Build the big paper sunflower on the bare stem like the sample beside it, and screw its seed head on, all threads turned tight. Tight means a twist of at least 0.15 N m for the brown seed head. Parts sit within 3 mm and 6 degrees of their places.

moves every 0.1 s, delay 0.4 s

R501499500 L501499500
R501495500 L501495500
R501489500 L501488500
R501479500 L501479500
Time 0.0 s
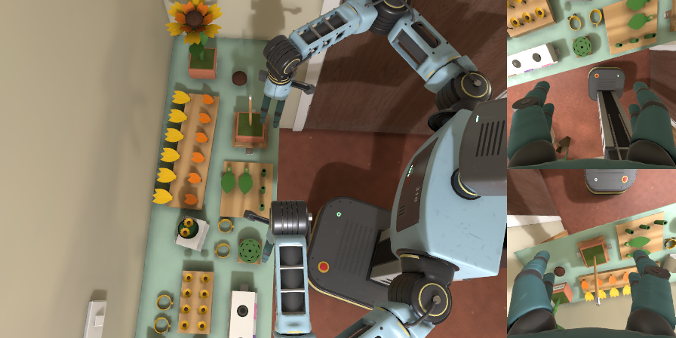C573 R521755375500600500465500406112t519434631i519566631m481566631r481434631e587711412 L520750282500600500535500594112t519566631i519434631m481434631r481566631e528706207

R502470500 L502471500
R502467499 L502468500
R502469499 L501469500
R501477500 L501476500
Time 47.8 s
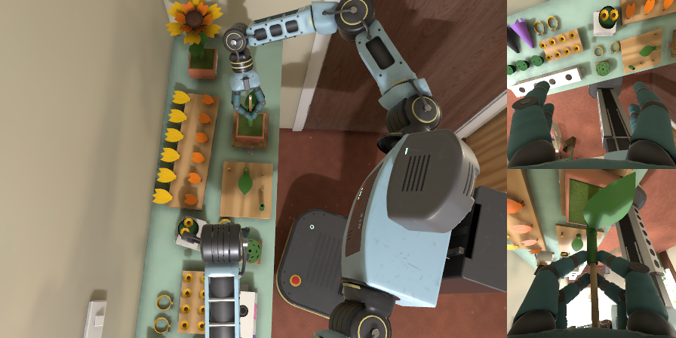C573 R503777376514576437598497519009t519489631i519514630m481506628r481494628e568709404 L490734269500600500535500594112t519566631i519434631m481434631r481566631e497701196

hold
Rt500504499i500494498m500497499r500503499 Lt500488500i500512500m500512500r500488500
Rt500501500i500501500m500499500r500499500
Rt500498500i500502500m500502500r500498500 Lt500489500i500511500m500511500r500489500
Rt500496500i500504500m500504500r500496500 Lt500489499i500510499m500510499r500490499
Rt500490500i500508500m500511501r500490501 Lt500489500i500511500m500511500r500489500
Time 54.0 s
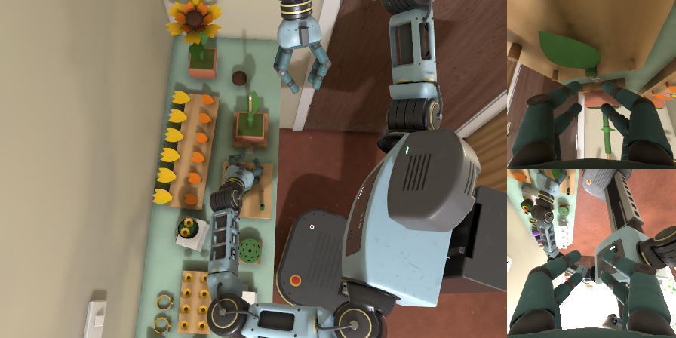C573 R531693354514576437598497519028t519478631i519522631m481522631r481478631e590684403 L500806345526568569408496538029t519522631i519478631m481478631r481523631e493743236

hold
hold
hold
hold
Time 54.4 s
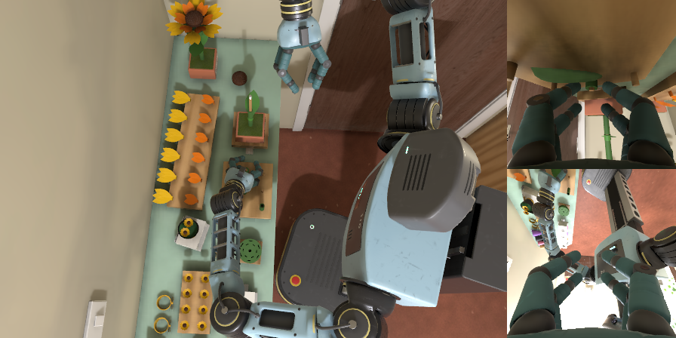C573 R531693354514576437598497519028t519478631i519522631m481522631r481478631e590684403 L500809345525568569408496538029t519522631i519478631m481478631r481523631e493745236

hold
Lt500489500i500511500m500511500r500489500
Lt500497499i500505499m500505499r500495499
Lt500493498i500511497m500511497r500489497
Lt500491497i500515495m500514495r500486495
hold
Lt500495499i500507498m500505499r500495499
L501495499
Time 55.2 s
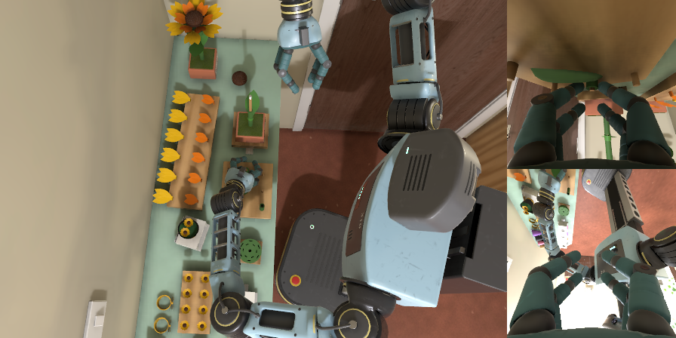C573 R531693354514576437598497519028t519478631i519522631m481522631r481478631e590684403 L500809345525568569408496538017t519517630i519484630m481485630r481516630e493745236

L501488499
L501478499i500508497
L501468499r500499499
L502457501499500500500m500502499
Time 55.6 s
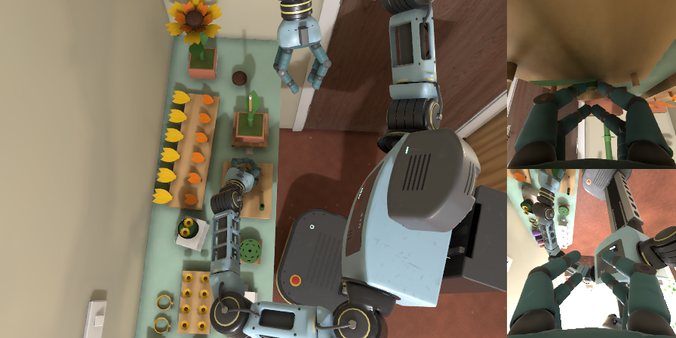C573 R531693354514576437598497519028t519478631i519522631m481522631r481478631e590684403 L500809345525568569408496538011t519514630i519487630m481493628r481507628e493745236

L503445504498500500500t500495498r500498499
L504435509497500500500i500509497m500503499
L505429516497501500500t500494498i500510496m500504499r500496499
L506427523497501500500i500511495m500504498r500496498
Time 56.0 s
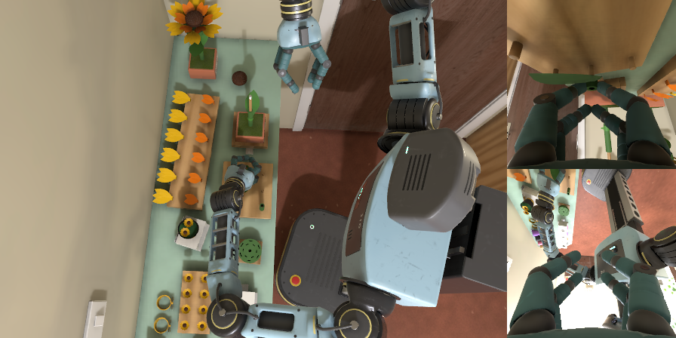C573 R531693354514576437598497519028t519478631i519522631m481522631r481478631e590684403 L500800345525568569408496538011t519514630i519487630m481493628r481507628e491739235

L506427530497501500500t500492497i500512495m500505498r500495498
L506430536497500500500
L506434542497500500500
L506439545497500500500
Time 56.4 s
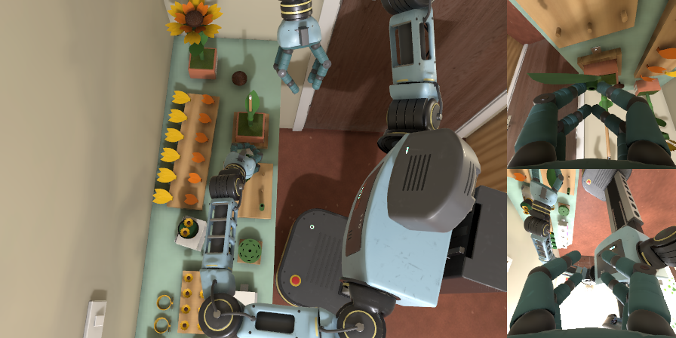C573 R531693354514576437598497519028t519478631i519522631m481522631r481478631e590684403 L501778350525571566408497538011t519514630i519487630m481494628r481507628e488728238

L505446546
L504456544498500500500
L503467539498500500500
L502480531
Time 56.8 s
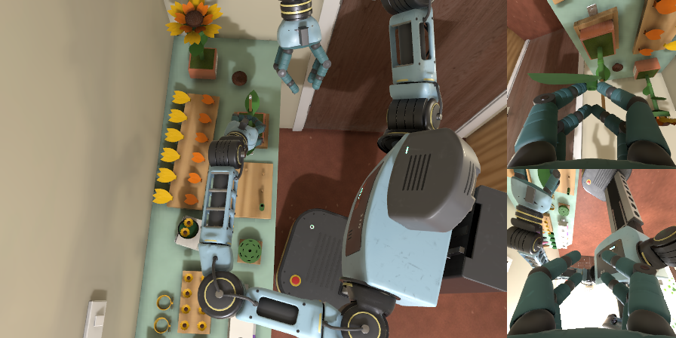C573 R531693354514576437598497519028t519478631i519522631m481522631r481478631e590684403 L503756363525573563408499539011t519514630i519487630m481494628r481507628e489717252

L501491522
L501501513
L500506505
L500508501
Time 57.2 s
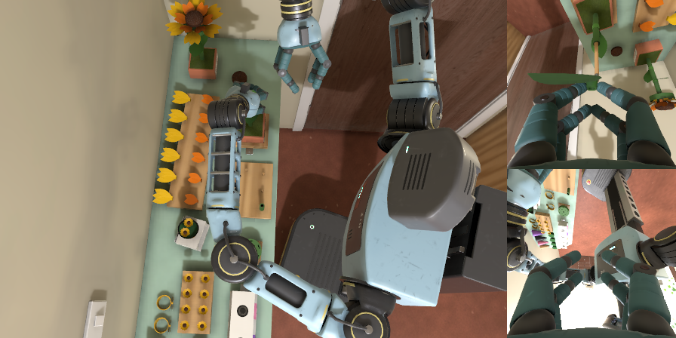C573 R531693354514576437598497519028t519478631i519522631m481522631r481478631e590684403 L504744377526575560408500539011t519514630i519487630m481494628r481507628e497710268

L500506499
hold
hold
hold
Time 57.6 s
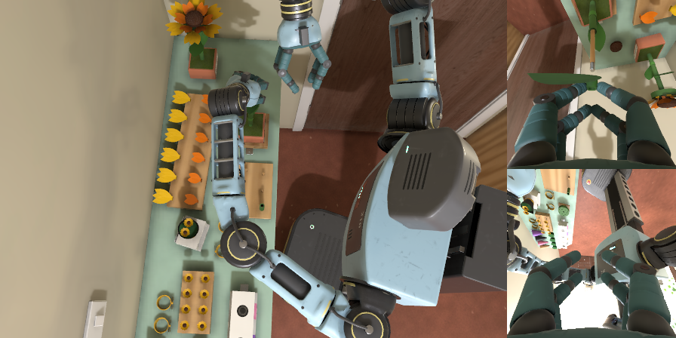C573 R531693354514576437598497519028t519478631i519522631m481522631r481478631e590684403 L504745381526575561408500539011t519514630i519487630m481494628r481507628e499711271

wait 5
L501501498501503500500
L501504497501504500500
L501505497501504500500
L500506498
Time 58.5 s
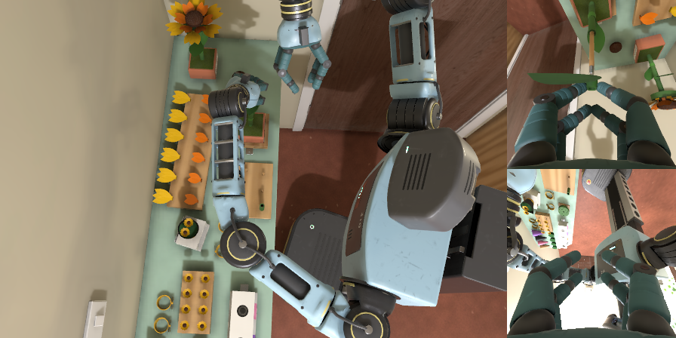C573 R531693354514576437598497519028t519478631i519522631m481522631r481478631e590684403 L504746381525575561408500539011t519514630i519487630m481494628r481507628e499711271

L500506498
L501505499
L501503498
hold
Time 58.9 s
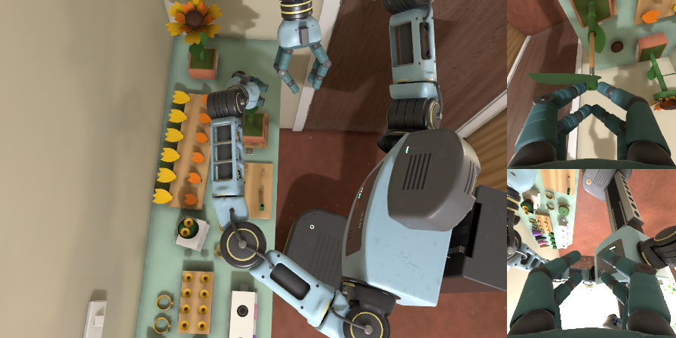C573 R531693354514576437598497519028t519478631i519522631m481522631r481478631e590684403 L504747381528575561409500542011t519514630i519487630m481494628r481507628e499713271

L501500498
hold
hold
L501507499
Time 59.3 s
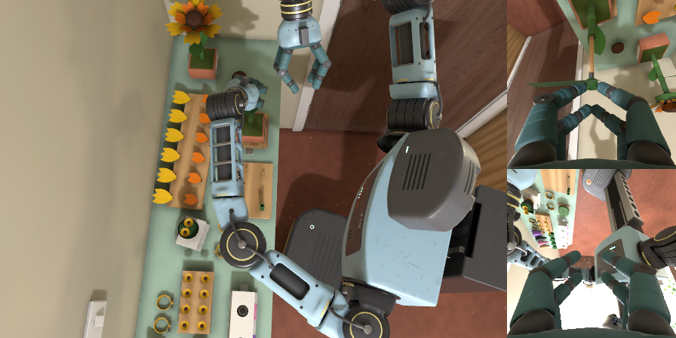C573 R531693354514576437598497519028t519478631i519522631m481522631r481478631e590684403 L504749381528575560409499542011t519514630i519487630m481494628r481507628e499714271

L501516498
L501529498
L501538498
L501541499
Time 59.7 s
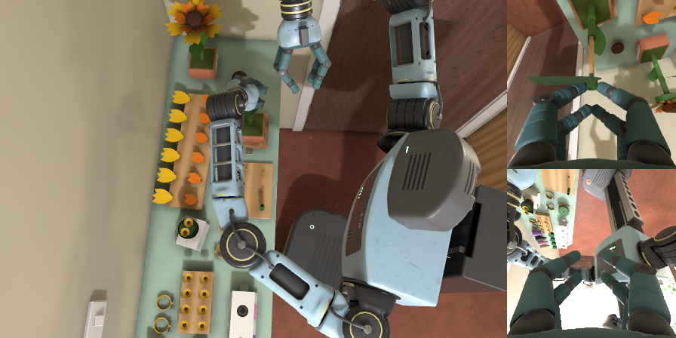C573 R531693354514576437598497519028t519478631i519522631m481522631r481478631e590684403 L504749381528575560409499542011t519514630i519487630m481494628r481507628e499714271

L501540499
L502533498501500500500
L502524498502500500500
L501515497505500500500
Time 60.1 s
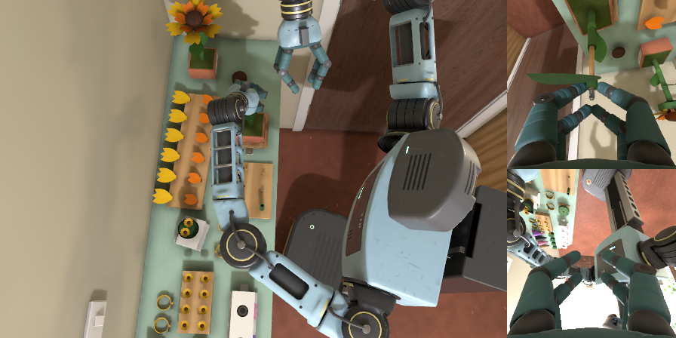C573 R531693354514576437598497519028t519478631i519522631m481522631r481478631e590684403 L504759381528575560409500542011t519514630i519487630m481494628r481507628e499719271

L501509497508500500500
L501505497508500500500
L501502497506500500500
hold
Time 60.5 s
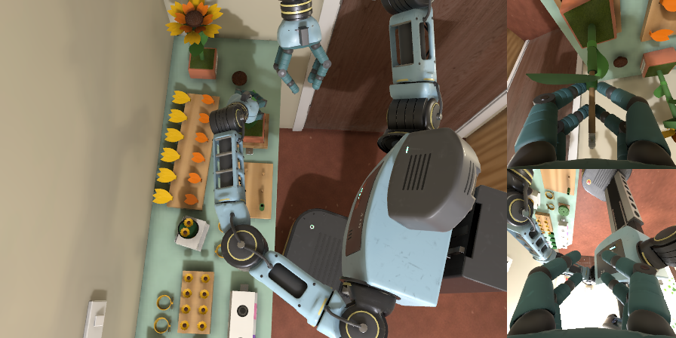C573 R531693354514576437598497519028t519478631i519522631m481522631r481478631e590684403 L505769381528574561410499543011t519514630i519487630m481494628r481507628e499725270

hold
hold
hold
hold
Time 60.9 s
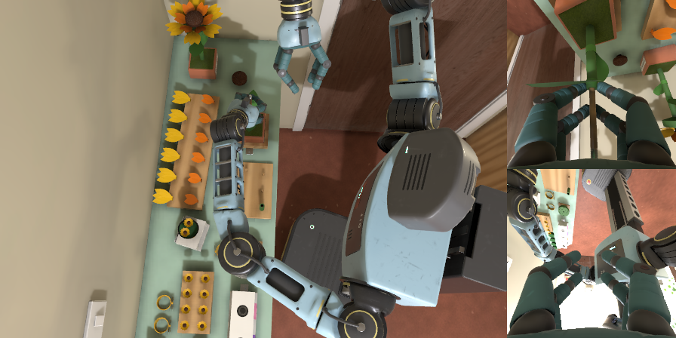C573 R531693354514576437598497519028t519478631i519522631m481522631r481478631e590684403 L505771380528569567410496542011t519514630i519487630m481494628r481507628e498727267

hold
hold
Lt500496499i500506498m500502499r500498499
Lt500499500i500499500m500500499r500499500
Lt500502500i500498500m500498500r500502500
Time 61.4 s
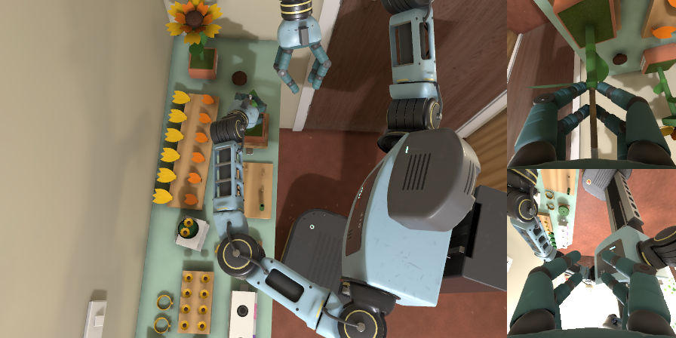C573 R531693354514576437598497519028t519478631i519522631m481522631r481478631e590684403 L504771380528568567410496542011t519514630i519487630m481494628r481507628e498728267

Lt500504500i500496500m500496500r500504500
Lt500508500i500493500m500490501r500510501
Li500493500m500488502r500511502
Lm500489502r500510502
Li500498501m500493502r500507502
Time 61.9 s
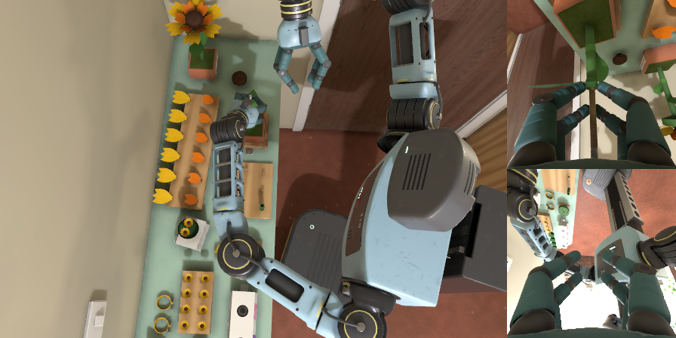C573 R531693354514576437598497519028t519478631i519522631m481522631r481478631e590684403 L504771380528568567410496542016t519516630i519484630m481492628r481508628e498728267

L499496495m500496501
L497490489r500503501
L493481480
R501499498 L490472470
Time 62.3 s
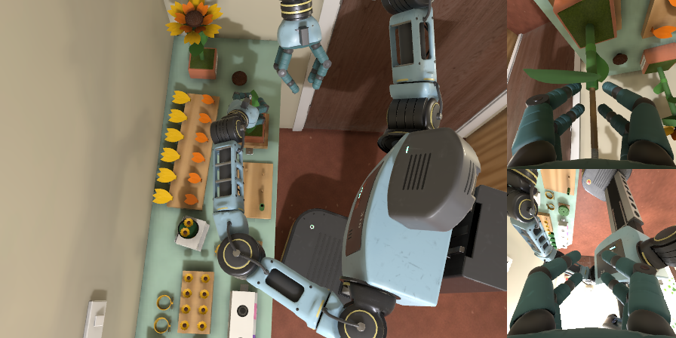C573 R531693354514576437598497519028t519478631i519522631m481522631r481478631e590684403 L505771380528568567410496542029t519523631i519478630m481480630r481519630e498728267

R500503496500499500500 L487464459497500501500t500500501
R499511493 L485459448492500503500
R497523488500497500500 L484458439486500505500
R495535484500494500500 L484459433481500507500
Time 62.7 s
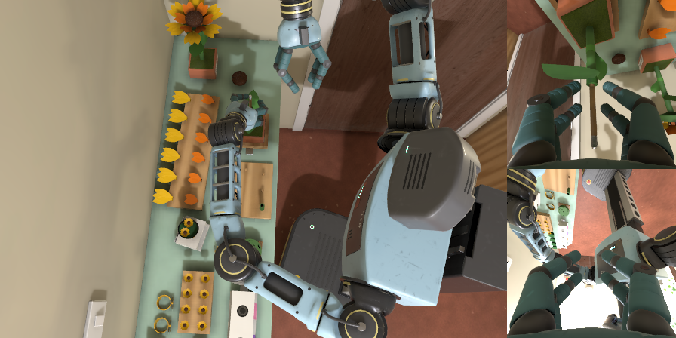C573 R531693354514576436598497519028t519478631i519522631m481522631r481478631e590684403 L502766376528568567409496542029t519523630i519478631m481478631r481522631e494725262

R492547479500490500500 L485461430479500508500
R490558474500487501500e481506499 L485463428479500508500
R489565470500485501500e475505497 L485465426479500507500
R488569469500484501500e469506495 L485467425479501507500
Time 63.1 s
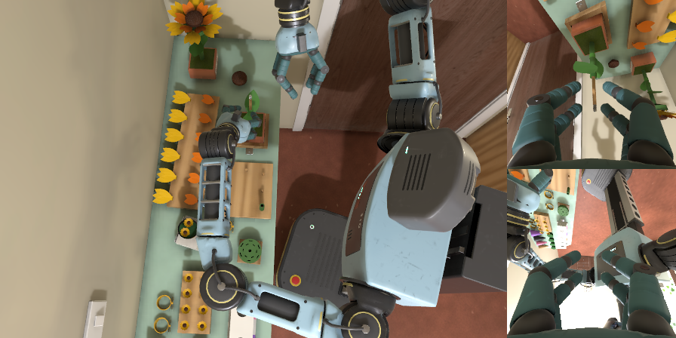C573 R530699351516576437598497522028t519478631i519522631m481522631r481478631e589686404 L497754357524577559409496542029t519523631i519478631m481478631r481522631e488714248

R488570468500484501500e464508494 L485467425480501507500
R488571468500484501500e458511491 L484469425480500507500
R489572468500484501500e455513488 L484469425480500507500
R489572468499485501500e452516484 L484470425479500507500
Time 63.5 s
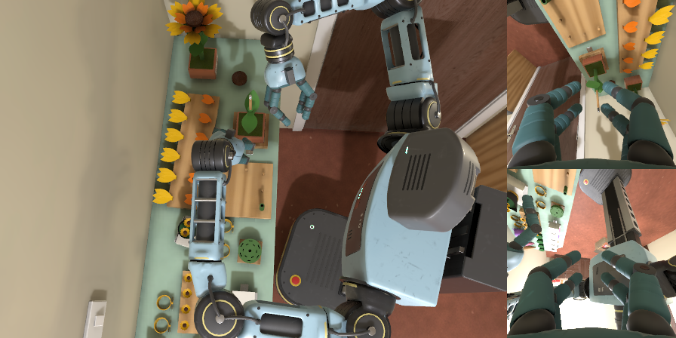C573 R526719343526576440593497537028t519478631i519522631m481522631r481478631e582688404 L491742333516590540409497542029t519523631i519478631m481478631r481522631e487702235

R488572468499485502500e452519481 L484471426479500507500
R488572469499485502500e450523476 L485473429481500507500
R488572469500485502500 L486476435485500505500
R488572469500484502500 L488479444490500503500
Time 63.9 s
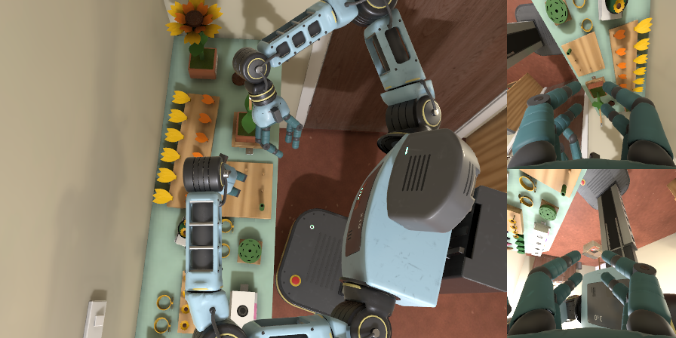C573 R522743333537575446584497554028t519478631i519522631m481522631r481478631e567692400 L485733309507598520409498542029t519523631i519478631m481478631r481522631e489694223

R489570469500484502500 L490483455
R489567470500484502500 L493487467
R490560473500486501500 L496491479
R492551477500488501500 L499495489
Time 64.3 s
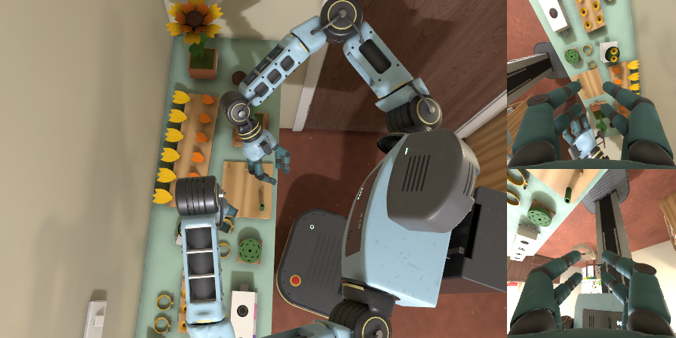C573 R518767323546575452573499568028t519478631i519522631m481522631r481478631e551700392 L479724287501600503409499542029t519523631i519478631m481478631r481522631e493690213

R494540483500492501500
R496528488500495502500 L502499499499500501500
R498518493 L502499500
R499510496
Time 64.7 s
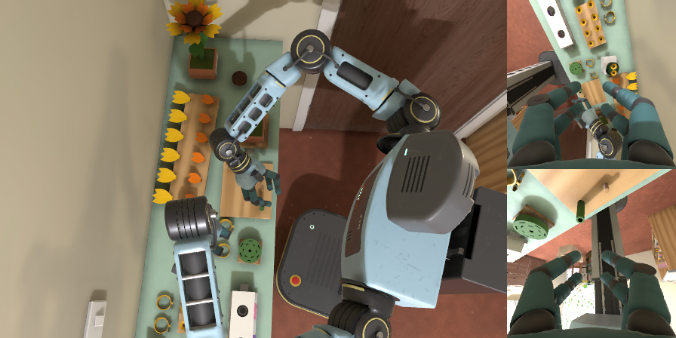C573 R514787314554575461560499580028t519478631i519522631m481522631r481478631e538713379 L477721278500600501409500542029t519523631i519478631m481478631r481522631e495691207

hold
hold
hold
hold
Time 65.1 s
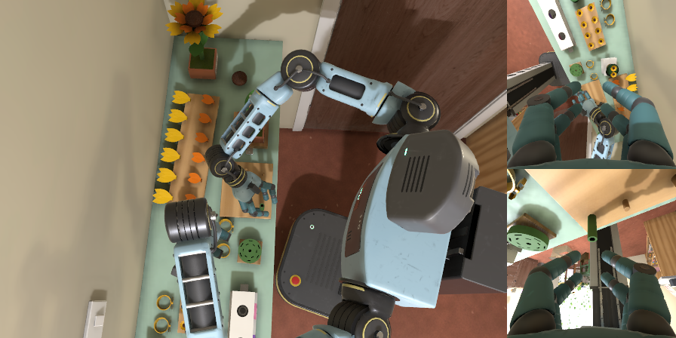C573 R513795311555575463556500583028t519478631i519522631m481522631r481478631e535718374 L477721277500600500409500542029t519523631i519478631m481478631r481522631e495690207

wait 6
R501499502e499499499 L502499502
Re499499499
Le500498502
R502500501
hold
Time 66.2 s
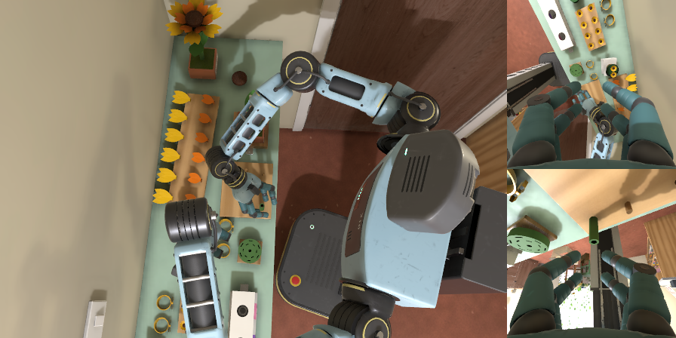C573 R513796310554576463556500583028t519478631i519522631m481522631r481478631e535718374 L477721277500600500409500542029t519523631i519478631m481478631r481522631e495691207

L502500500
hold
R502504501500501500500
R502511502500502500500
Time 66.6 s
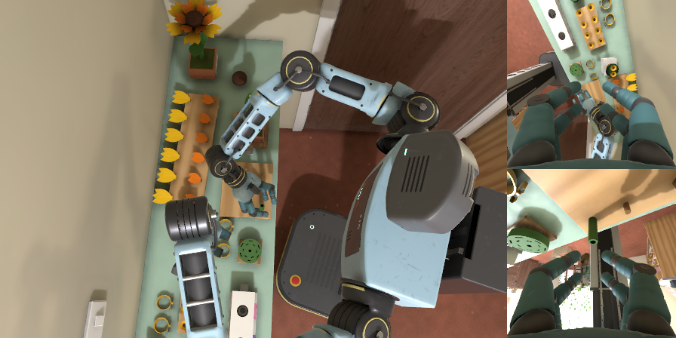C573 R513796311554576463557500582028t519478631i519522631m481522631r481478631e535717374 L477721278500600500409500542029t519523631i519478631m481478631r481522631e495690207

R503518503500503500500
R502521502
R502518501
R501513500
hold
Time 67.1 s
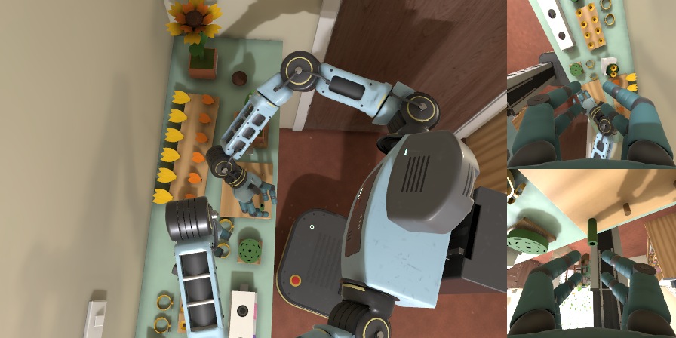C573 R513798311554576462558500582028t519478631i519522631m481522631r481478631e535719374 L477721278500600500409500542029t519523631i519478631m481478631r481522631e495690207

hold
hold
hold
hold
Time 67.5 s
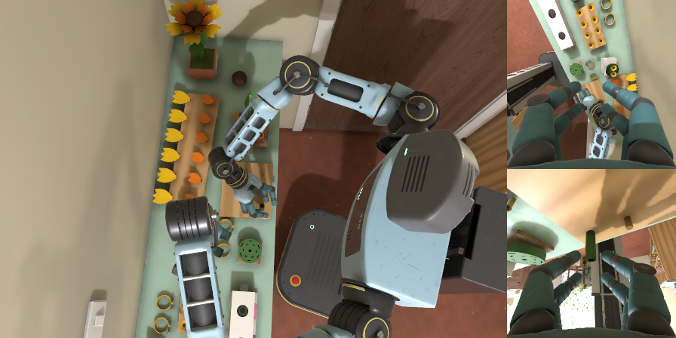C573 R513803311553575461559500581028t519478631i519522631m481522631r481478631e535722373 L477721278500600500409500542029t519523631i519478631m481478631r481522631e495690207

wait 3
Rt500511500i500490500m500490500r500510500
Rt500503499i500496499m500495499r500504499
Rt500503500i500497500m500496500r500503500
Rt500504500i500496500m500495500r500504500
Rt500504501r500503501
Rt500505500r500504500
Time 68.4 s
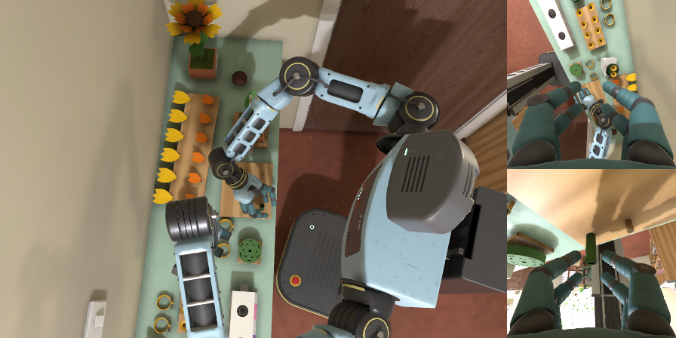C573 R513804311553576462559500581019t519483631i519518631m481518631r481482631e535722373 L477721278500600500409500542029t519523631i519478631m481478631r481522631e495690207

Rt500501499m500498499r500501499
Rt500504498i500494498m500494498r500505498
Rt500507497i500488495m500490495r500510496
Rt500508497i500487494m500490495r500510496
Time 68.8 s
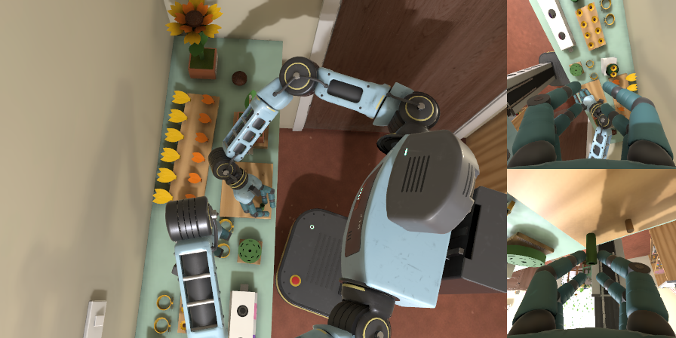C573 R513804311553576462559500581012t519486631i519514631m481513631r481486631e535722373 L477721278500600500409500542029t519523631i519478631m481478631r481522631e495690207

R502495501t500508497i500487495m500492497r500508497
R502487501
R501477501500501500500t500508497
R501467503500502500500
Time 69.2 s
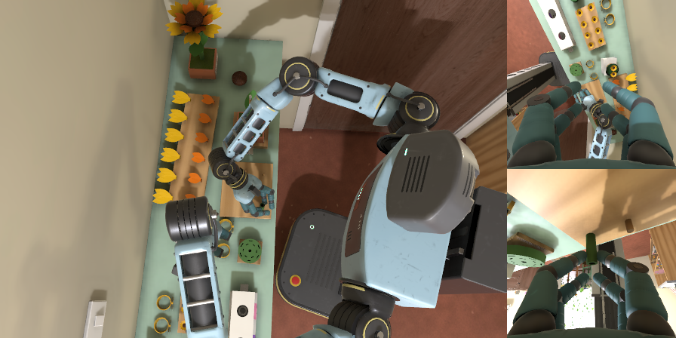C573 R513804311553576462559500581009t519487631i519513631m481506628r481492628e535722373 L477721278500600500409500542029t519523631i519478631m481478631r481522631e495690207

R499456509500506500500
R498447519500513500500e519467530
R496441531499520500500e530463540
R495438542499525500500
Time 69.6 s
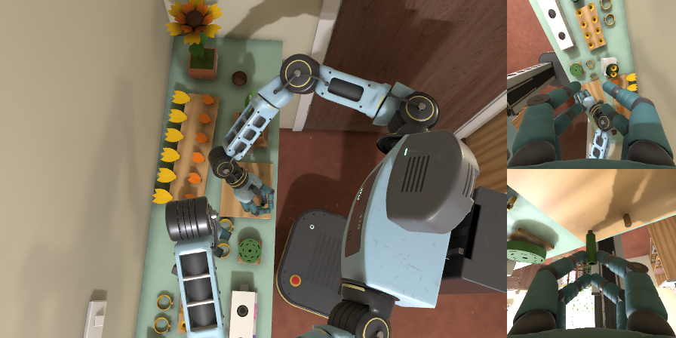C573 R513799312553576461559500581009t519488630i519513631m481505628r481493628e536719376 L477721278500600500409500542029t519523631i519478631m481478631r481522631e495690207

R494438550499526499500
R493440556500526499500
R492443559500525499500
R492446561500524499500
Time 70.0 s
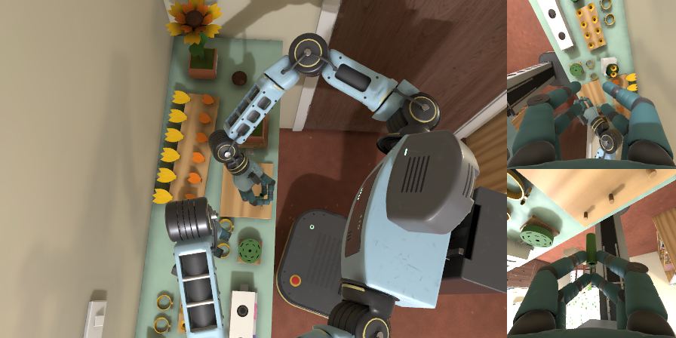C573 R512782318546576454571500570009t519488630i519513631m481505628r481493628e545707387 L477721278500600500409500542029t519523631i519478631m481478631r481522631e495690207

R492448562499524499500
R492450564499524499500e541489517
R492453564500524500500
R492457562500524500500
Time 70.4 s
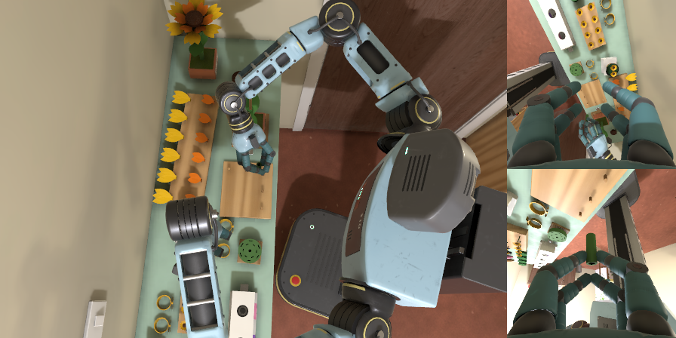C573 R509763336530576442589501546009t519488630i519513631m481505628r481493628e562699400 L477721278500600500409500542029t519523631i519478631m481478631r481522631e495690207

R494464557500523499500
R495471549500521499500
R496481539500517499500
R497491528501512500500
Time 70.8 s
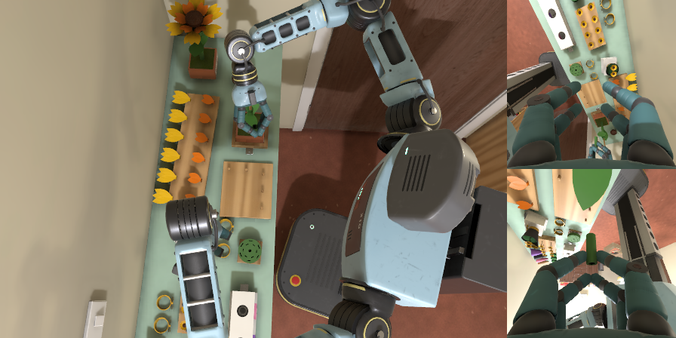C573 R506746357513575436598501520009t519488630i519513631m481505628r481493628e576696405 L477721278500600500409500542029t519523631i519478631m481478631r481522631e495690207

R498500517501507500500
R499506508
R500507503
R500505500
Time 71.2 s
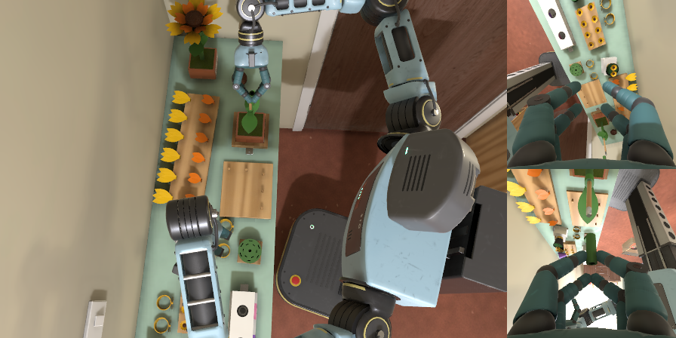C573 R504737373498575434600500497009t519488630i519513631m481505628r481493628e582696407 L477721278500600500409500542029t519523631i519478631m481478631r481522631e495690207

hold
R501501499
hold
hold
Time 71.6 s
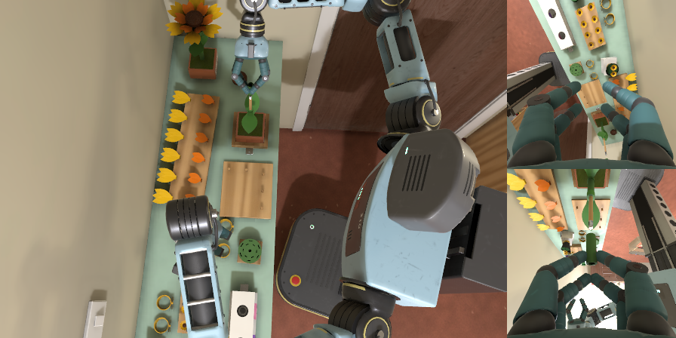C573 R503739376495575435600500493009t519488630i519513631m481505628r481493628e583697407 L477721278500600500409500542029t519523631i519478631m481478631r481522631e495690207

hold
hold
hold
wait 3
R501499498
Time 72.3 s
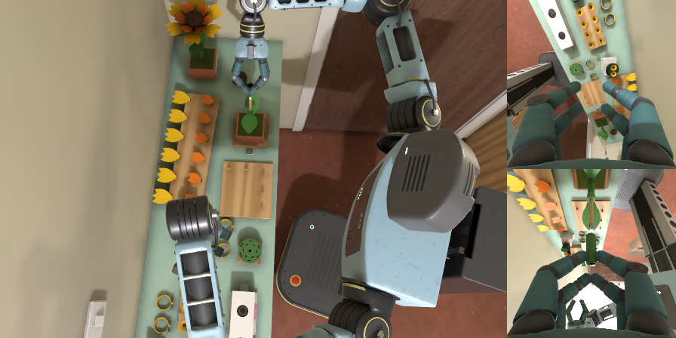C573 R503740376495576435600500493009t519488630i519513631m481505628r481493628e583697407 L477721278500600500409500542029t519523631i519478631m481478631r481522631e495690207

hold
hold
R501499498
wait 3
R501502499499500498500
R500504500498500497500
R500506500
R500507499
R501506499
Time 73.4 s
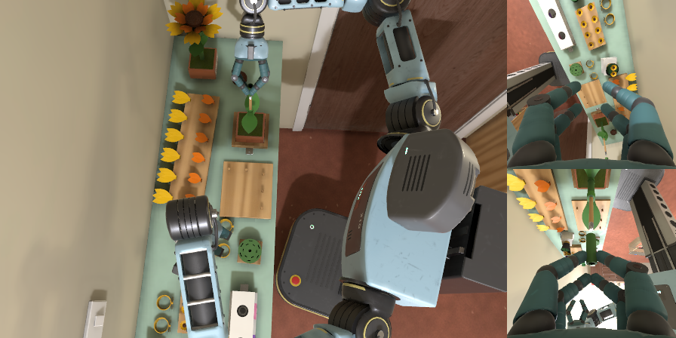C573 R503740376495576435600500493009t519488630i519513631m481505628r481493628e582697407 L477721278500600500409500542029t519523631i519478631m481478631r481522631e495690207

R502506499
hold
hold
hold
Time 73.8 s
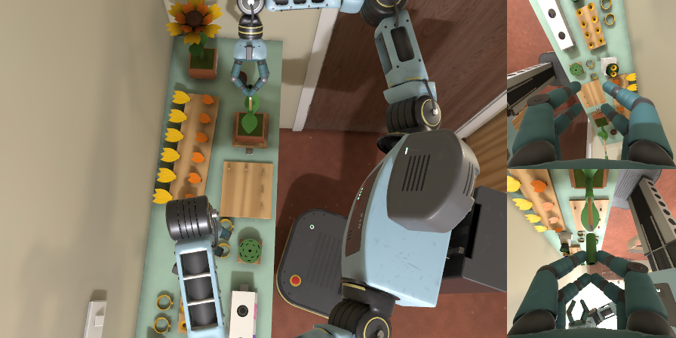C573 R503742376497574433600497493009t519488630i519513631m481505628r481493628e581698407 L477721278500600500409500542029t519523631i519478631m481478631r481522631e495690207

hold
R501509499
R501520499i500487494e496502500
R501534499
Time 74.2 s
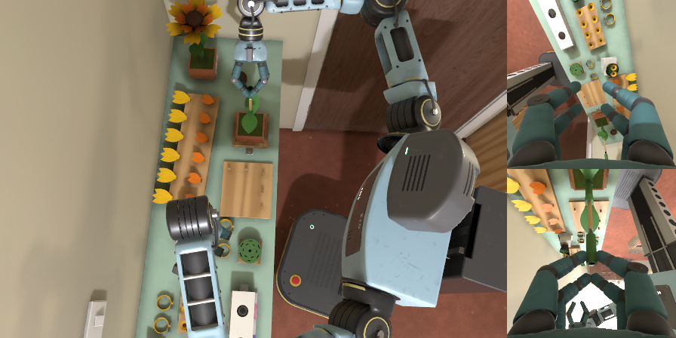C573 R503743376497574433600497493009t519488630i519513631m481505628r481493628e581698407 L477721278500600500409500542029t519523631i519478631m481478631r481522631e495690207

R500542499
R501542499
R501536499
R501523499
R501513499
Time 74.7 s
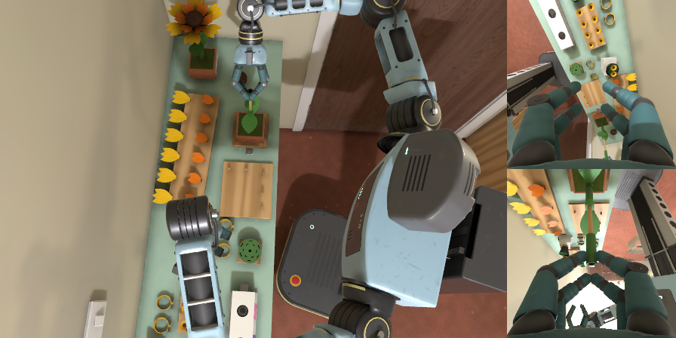C573 R503750376497574433600497493009t518488630i519512630m481505628r481493628e580700407 L477721278500600500409500542029t519523631i519478631m481478631r481522631e495690207

hold
hold
hold
hold
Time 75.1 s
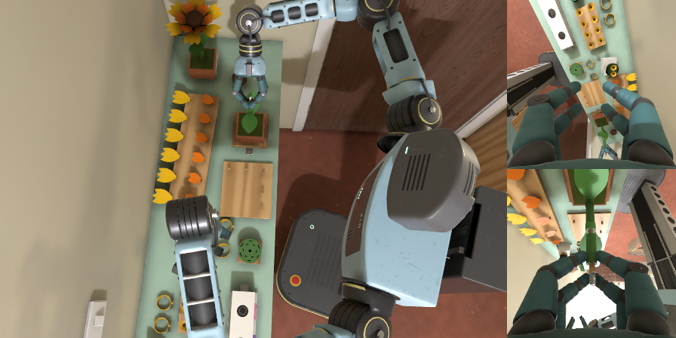C573 R503761376498574433600497493009t519488630i519513630m481505628r481493628e579703408 L477721278500600500409500542029t519523631i519478631m481478631r481522631e495690207

hold
hold
hold
Rt500504499i500493498m500497499r500503499
